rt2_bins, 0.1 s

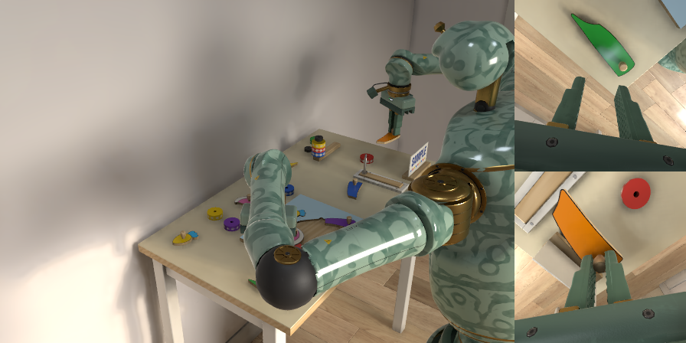R 480 -399 132, 0 -1 -100, 88 -47 1, 13. L 420 324 126, 0 1 -100, -86 -50 0, 35. Base. Camera -117 1014 826, 55 -68 -49, -78 -62 -3

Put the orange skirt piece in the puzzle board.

0 125 147 129 128 129 112 234 128 128 128 128 128 128 174 128 128 128
